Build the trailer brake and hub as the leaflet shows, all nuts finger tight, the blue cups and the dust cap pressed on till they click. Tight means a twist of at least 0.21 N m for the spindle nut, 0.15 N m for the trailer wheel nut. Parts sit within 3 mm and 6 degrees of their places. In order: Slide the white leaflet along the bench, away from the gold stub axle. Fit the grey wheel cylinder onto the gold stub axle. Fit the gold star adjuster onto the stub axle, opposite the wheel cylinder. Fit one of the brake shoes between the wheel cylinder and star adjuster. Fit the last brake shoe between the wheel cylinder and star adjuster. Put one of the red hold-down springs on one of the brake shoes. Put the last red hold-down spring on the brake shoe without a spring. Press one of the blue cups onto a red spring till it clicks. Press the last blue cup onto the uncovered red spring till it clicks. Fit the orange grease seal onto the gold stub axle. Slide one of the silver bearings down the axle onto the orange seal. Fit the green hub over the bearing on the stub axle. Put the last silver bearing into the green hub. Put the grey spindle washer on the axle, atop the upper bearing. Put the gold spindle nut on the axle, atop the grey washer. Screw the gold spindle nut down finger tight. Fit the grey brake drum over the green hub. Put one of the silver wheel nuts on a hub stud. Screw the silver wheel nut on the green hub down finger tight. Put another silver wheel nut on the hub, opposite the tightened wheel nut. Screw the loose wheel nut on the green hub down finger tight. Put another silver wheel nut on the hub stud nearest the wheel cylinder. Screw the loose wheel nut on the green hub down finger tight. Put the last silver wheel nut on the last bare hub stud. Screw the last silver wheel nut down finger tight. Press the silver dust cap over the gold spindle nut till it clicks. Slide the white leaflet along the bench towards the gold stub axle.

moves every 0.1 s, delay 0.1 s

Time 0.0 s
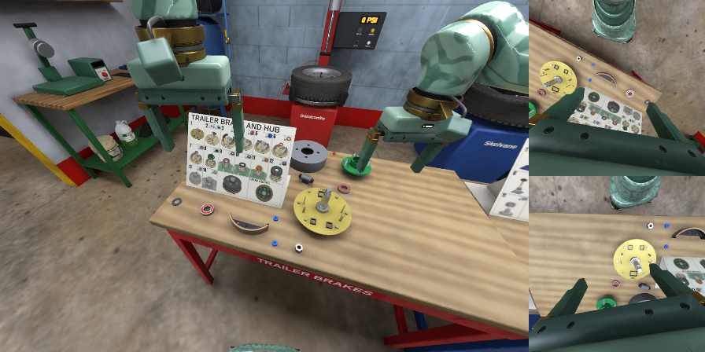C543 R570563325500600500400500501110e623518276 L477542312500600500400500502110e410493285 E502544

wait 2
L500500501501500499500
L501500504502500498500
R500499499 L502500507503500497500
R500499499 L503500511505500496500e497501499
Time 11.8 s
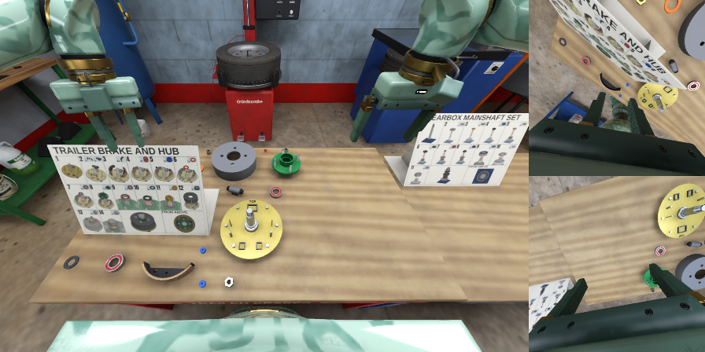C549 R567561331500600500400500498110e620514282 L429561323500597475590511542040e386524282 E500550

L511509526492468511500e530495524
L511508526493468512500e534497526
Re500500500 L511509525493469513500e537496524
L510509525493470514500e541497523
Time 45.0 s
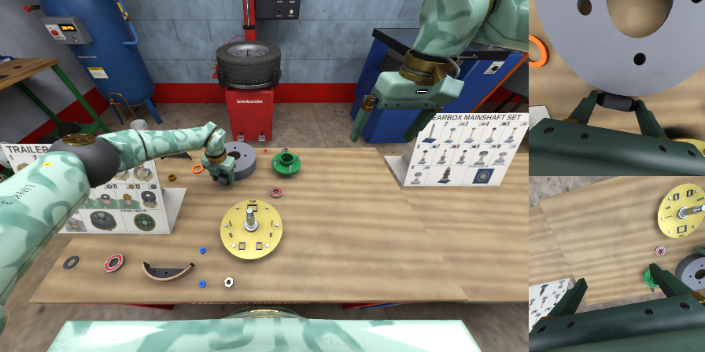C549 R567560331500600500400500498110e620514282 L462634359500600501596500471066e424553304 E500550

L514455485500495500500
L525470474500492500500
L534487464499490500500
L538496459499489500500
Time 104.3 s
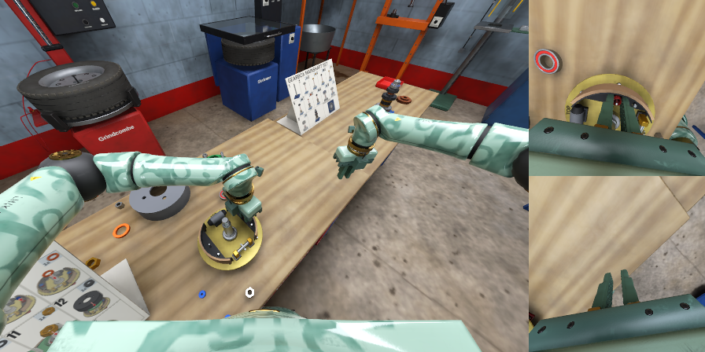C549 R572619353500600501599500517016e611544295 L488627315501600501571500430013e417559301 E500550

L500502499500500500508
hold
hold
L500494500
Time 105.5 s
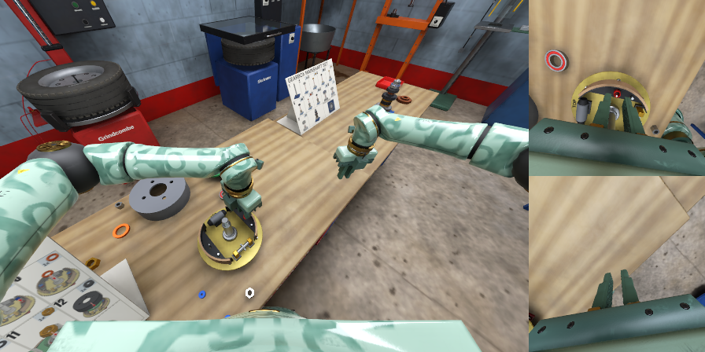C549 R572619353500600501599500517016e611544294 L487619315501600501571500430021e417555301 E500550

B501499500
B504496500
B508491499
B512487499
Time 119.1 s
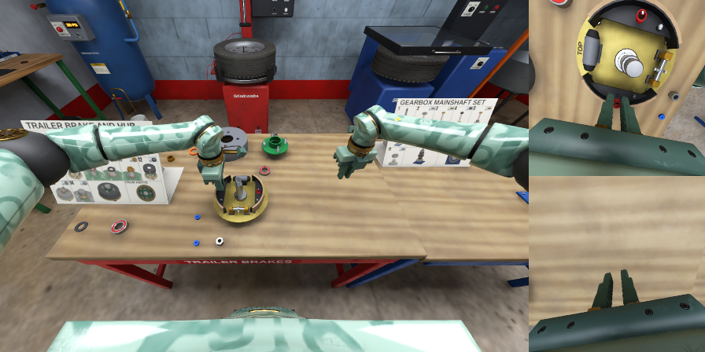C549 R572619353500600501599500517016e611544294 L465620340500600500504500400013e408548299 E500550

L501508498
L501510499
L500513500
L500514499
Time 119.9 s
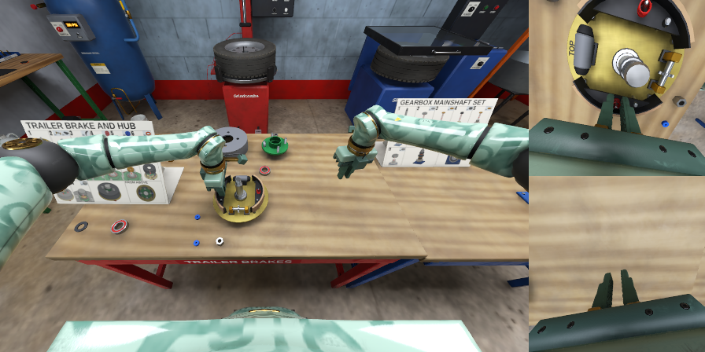C549 R572619353500600501599500517016e611544294 L466627339500600500504500400013e409552299 E500550

L500500500500500500510
L500500500500500500509
hold
hold
L500495499
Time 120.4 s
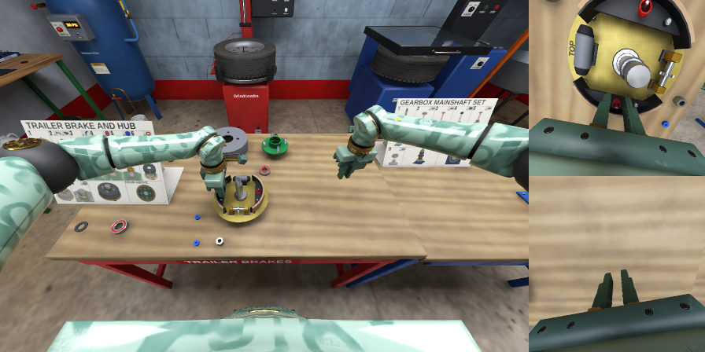C549 R572619353500600501599500517016e611544294 L466627340500600500504500400022e409552299 E500550

L500487499
L500481500
L500481500
L500486499
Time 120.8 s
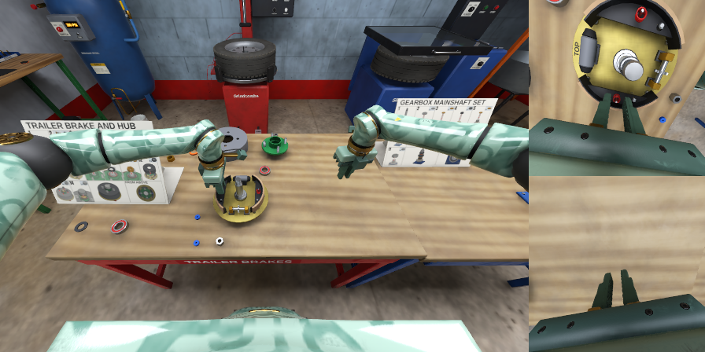C549 R572619353500600501599500517016e611544294 L466622340500600500504500400022e408549299 E500550

hold
hold
hold
L494496486500500500510
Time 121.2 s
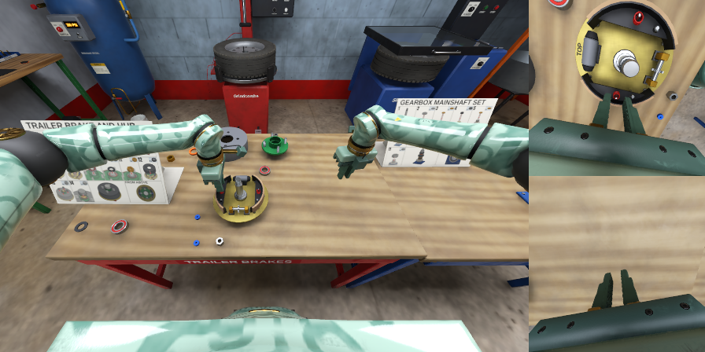C549 R572619353500600501599500517016e611544294 L466619339500600500504500400022e408547299 E500550

L488493472
L482496460
L480503454
L480511453
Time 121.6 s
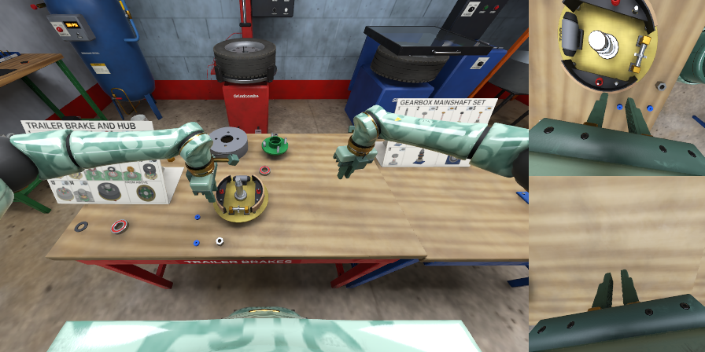C549 R572619353500600501599500517016e611544295 L460618327500600501504501400032e400546295 E500550

L481517454
L481521454499500501500
L482521457
L485522466
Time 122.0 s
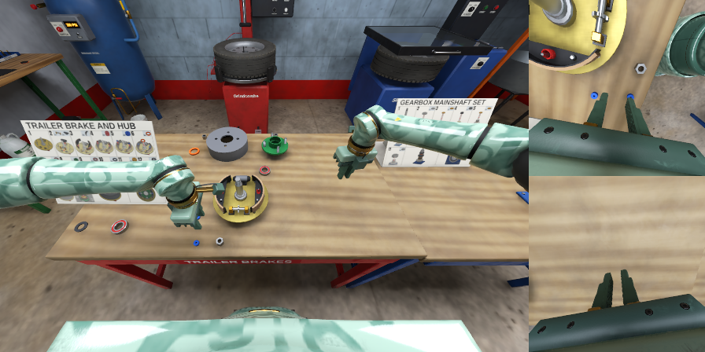C549 R572619353500600501599500517016e611544294 L452625308500600500504500400032e389549285 E500550

L490521476
L495513487
hold
L500500500
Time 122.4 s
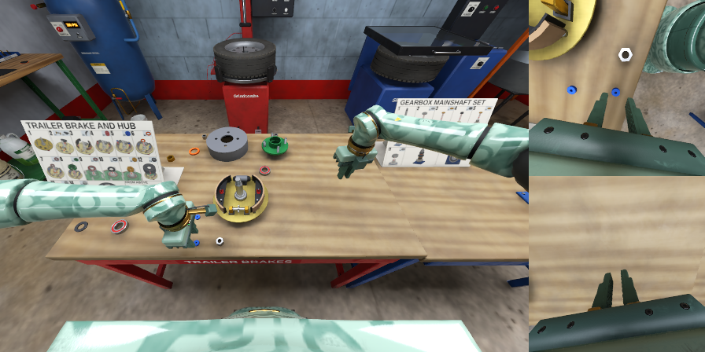C549 R572619353500600501599500517016e611544295 L449632299500600500504500400032e384553279 E500550

hold
L500502500
L499511500
L498521501
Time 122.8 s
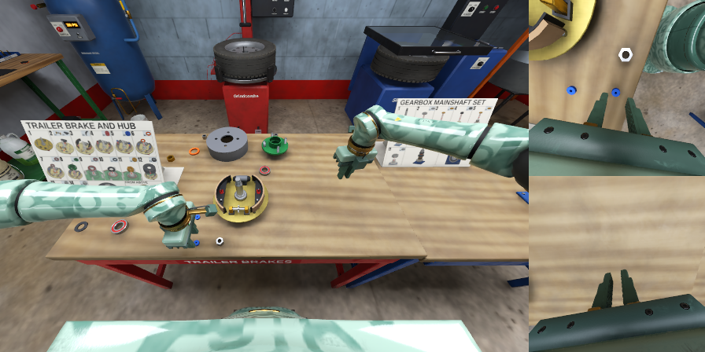C549 R572619353500600501599500517016e611544295 L449633299500600500504500400032e384553279 E500550

L498524501
L499521500500501499500
L500512500
hold
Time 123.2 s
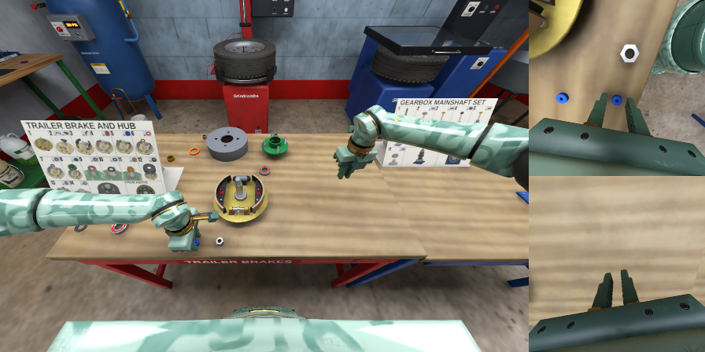C549 R572619353500600501599500517016e611544294 L448642300500600500503500400032e386558278 E500550

hold
L500499499500500500468
hold
L499500500
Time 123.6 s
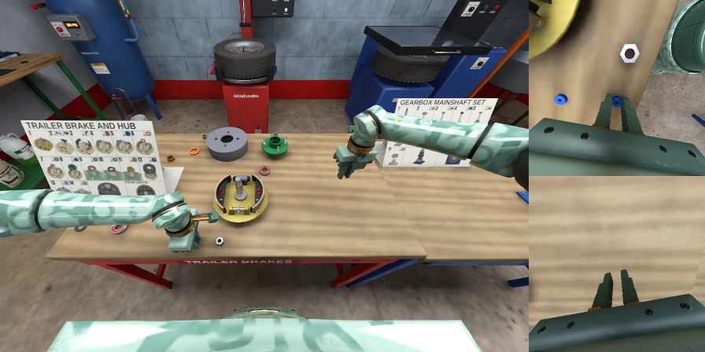C549 R572619353500600501599500517016e611544294 L448643300500600500503500400017e386558278 E500550

hold
hold
hold
L506483504
L512466509
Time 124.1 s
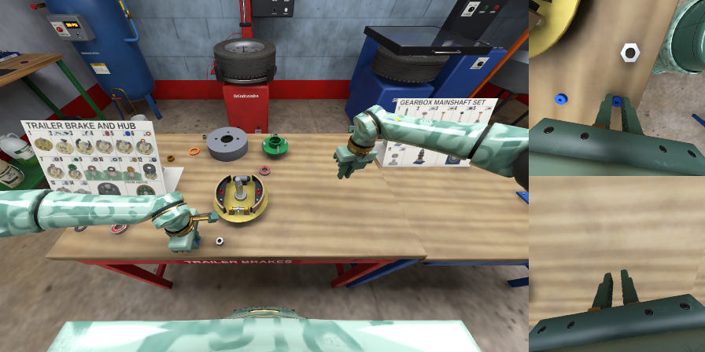C549 R572619353500600501599500517016e611544295 L448643300500600500503500400017e386558278 E500550

L522460517500499500500
L530463524
L535464528
L535464528
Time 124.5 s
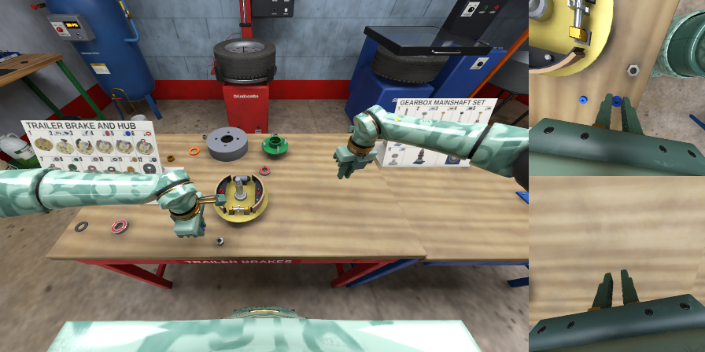C549 R572619353500600501599500517016e611544295 L455630305500600500504500400017e390552286 E500550

L535464527
L535465528
L536466529
L536469529
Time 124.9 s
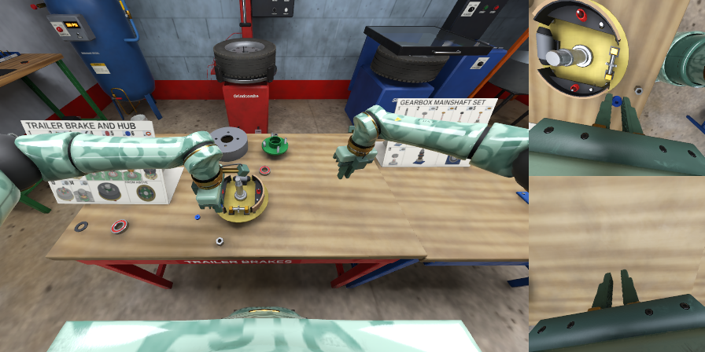C549 R572619353500600501599500517016e611544295 L471613319500600499504499400017e403545297 E500550

L539481531501500500500
L541496532
L539514531
L533529527501500500500
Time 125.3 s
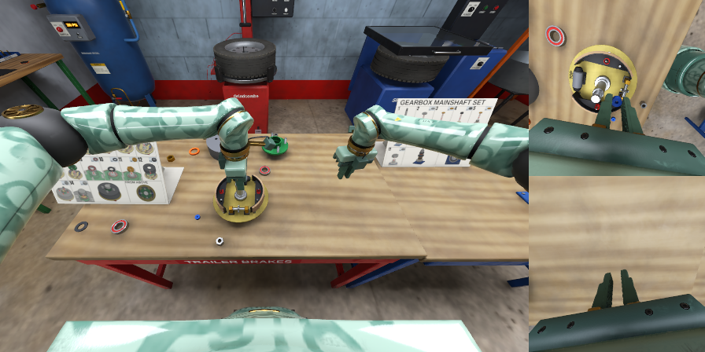C549 R572619353500600501599500517016e611544295 L487605332500600499504499400017e421541305 E500550

L522536518
L511535509
L503522503
hold
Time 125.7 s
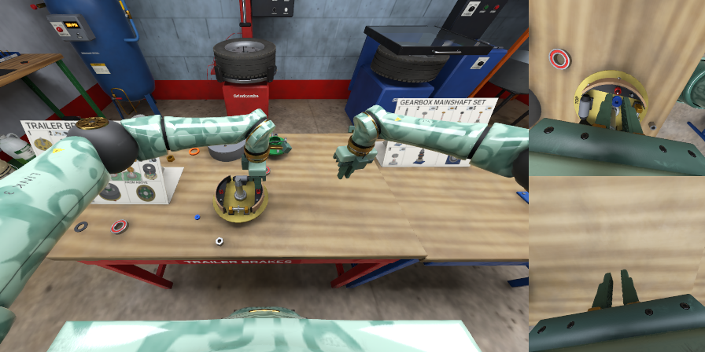C549 R572619353500600501599500517016e611544294 L498618341500600499504499400017e435548307 E500550

L499501500
hold
L499501499
L499502498
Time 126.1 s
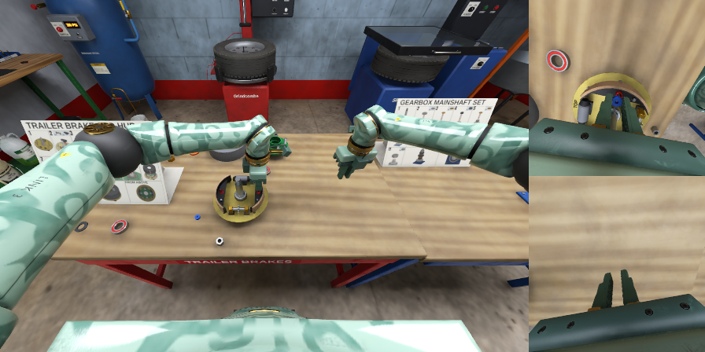C549 R572619353500600501599500517016e611544294 L498620341500600500504500400017e436550307 E500550

L500504496
L500506497
L500507498
L499508499
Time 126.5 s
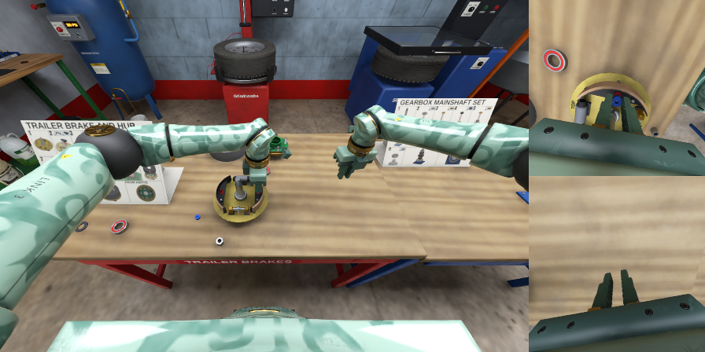C549 R572619353500600501599500517016e611544295 L498621340500600500504500400017e435551307 E500550

L499508499
L500508500
L500510500
L500511500
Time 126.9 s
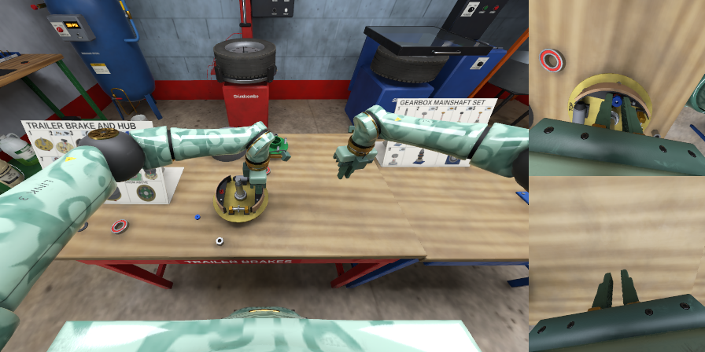C549 R572619353500600501599500517016e611544295 L498624340500600500504500400017e436552307 E500550

L499509499
L499504499
L499500499
L499497499
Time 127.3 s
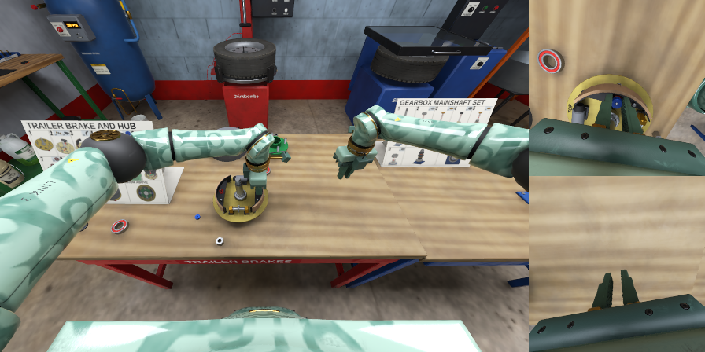C549 R572619353500600501599500517016e611544295 L498625340500600500504500400017e436553307 E500550

L499494499
hold
hold
L499494499500500500510
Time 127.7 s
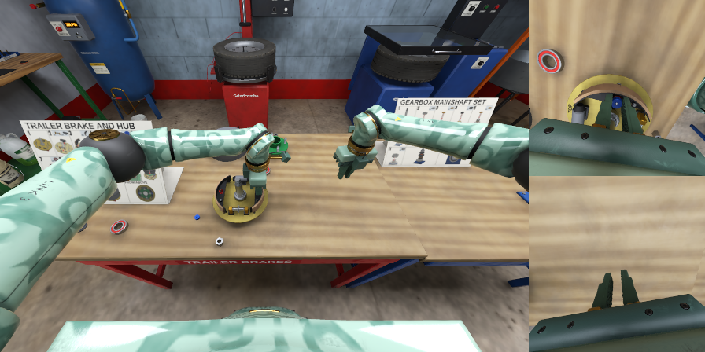C549 R572619353500600501599500517016e611544294 L498625340500600500504500400017e436553306 E500550

L499494499500500500509
hold
hold
L500499501
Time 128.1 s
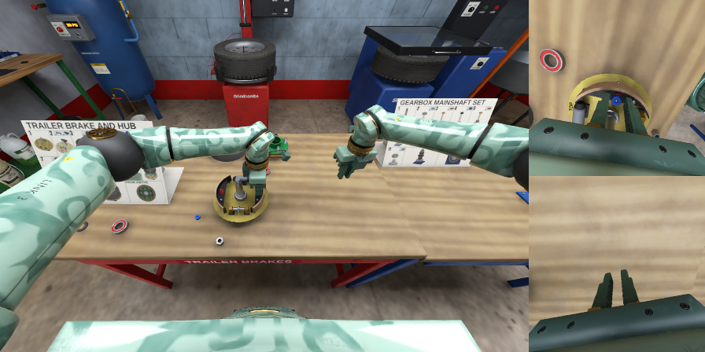C549 R572619353500600501599500517016e611544295 L498623340500600500504500400026e435552307 E500550

L500492500
L500484499
L500481499
L500484500
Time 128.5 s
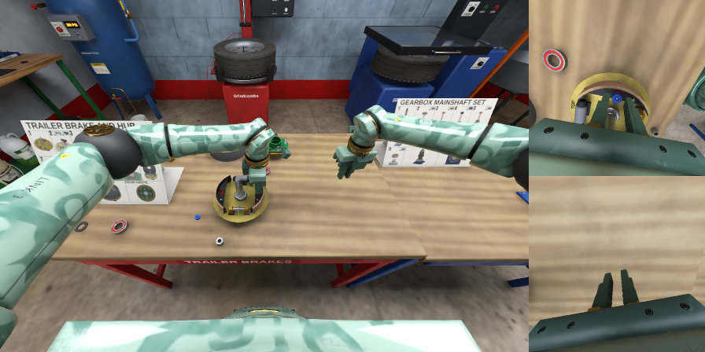C549 R572619353500600501599500517016e611544294 L497620340500600500504500400026e435550307 E500550

L500491500
L500496500
hold
hold
